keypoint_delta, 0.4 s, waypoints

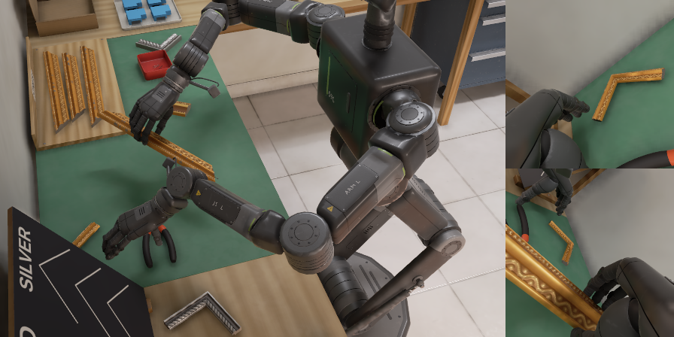R -266 960 1146, -34 94 -5, -51 -23 -83, 40, tips 16 19 124, 21 74 125, 4 74 125, -12 69 121, -27 69 109. L -279 1046 856, -18 98 -6, 94 19 29, 96, tips 15 12 123, 20 -104 125, 4 -106 125, -12 -107 122, -28 -104 102. Base. Camera 1109, 0 69 73, 100 0 0

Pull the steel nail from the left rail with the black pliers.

R473475587474491492473487535t502538486i499477493m500488497r500496500l500500500 L502501498499499502499499500t500500500i500498500m500501500r500500500l500499500 B500500500
